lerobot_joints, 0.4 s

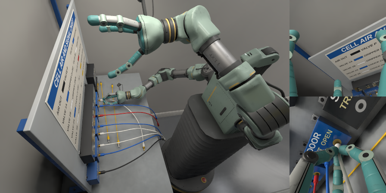R joints 42 45 -57 90 -14 -42 -82, 713 -312 924, 99 0 -12, -12 0 -99, 3, tips 0 -7 147, 9 6 147, -9 6 148. L joints 139 11 -95 66 -139 82 -51, 653 40 1537, 98 0 -17, 0 -100 0, 142, tips 0 82 147, 71 -41 147, -71 -41 147. Torso joints 360. Base. Camera 639 404 1732, -19 -65 -74, -98 20 8
{"right_j1.pos": 42.3, "right_j2.pos": 44.6, "right_j3.pos": -56.9, "right_j4.pos": 89.8, "right_j5.pos": -14.4, "right_j6.pos": -42.2, "right_j7.pos": -82.1, "right_grip.pos": 2, "right_thumb_x.pos": 0.0, "right_thumb_y.pos": -6.5, "right_thumb_z.pos": 146.5, "right_index_x.pos": 9.1, "right_index_y.pos": 5.5, "right_index_z.pos": 146.7, "right_middle_x.pos": -9.1, "right_middle_y.pos": 6.0, "right_middle_z.pos": 147.5, "left_j1.pos": 139.0, "left_j2.pos": 10.6, "left_j3.pos": -95.3, "left_j4.pos": 66.5, "left_j5.pos": -138.6, "left_j6.pos": 81.5, "left_j7.pos": -51.3, "left_grip.pos": 100, "left_thumb_x.pos": 0.0, "left_thumb_y.pos": 82.0, "left_thumb_z.pos": 146.6, "left_index_x.pos": 71.1, "left_index_y.pos": -41.0, "left_index_z.pos": 146.5, "left_middle_x.pos": -71.1, "left_middle_y.pos": -41.0, "left_middle_z.pos": 146.5, "t1.pos": 360.2, "forward.pos": 0.0, "left.pos": 0.0, "turn_left.pos": 0.0}

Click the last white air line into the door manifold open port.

{"right_j1.pos": 44.2, "right_j2.pos": 43.0, "right_j3.pos": -57.4, "right_j4.pos": 85.9, "right_j5.pos": -14.7, "right_j6.pos": -40.0, "right_j7.pos": -82.7, "right_grip.pos": 1, "right_thumb_x.pos": 0.0, "right_thumb_y.pos": 7.3, "right_thumb_z.pos": 138.9, "right_index_x.pos": -7.5, "right_index_y.pos": -4.5, "right_index_z.pos": 136.1, "right_middle_x.pos": 10.5, "right_middle_y.pos": -5.7, "right_middle_z.pos": 135.0, "left_j1.pos": 138.6, "left_j2.pos": 10.4, "left_j3.pos": -95.2, "left_j4.pos": 65.9, "left_j5.pos": -138.5, "left_j6.pos": 81.2, "left_j7.pos": -51.5, "left_grip.pos": 100, "left_thumb_x.pos": 0.0, "left_thumb_y.pos": 82.0, "left_thumb_z.pos": 146.6, "left_index_x.pos": 71.1, "left_index_y.pos": -41.0, "left_index_z.pos": 146.5, "left_middle_x.pos": -71.1, "left_middle_y.pos": -41.0, "left_middle_z.pos": 146.5, "t1.pos": 360.2, "forward.pos": 0.1, "left.pos": 0.0, "turn_left.pos": 0.0}
